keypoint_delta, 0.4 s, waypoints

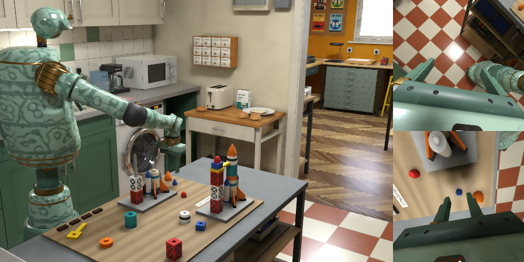R -105 671 1748, -1 100 0, -84 -1 55, 38. L -608 489 2229, 50 87 -4, -8 0 -100, 110. Base. Camera 759, 0 27 96, 100 0 0

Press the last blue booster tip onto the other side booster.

R506527509503500502502501500 L500500500500500500500500500 B500500500
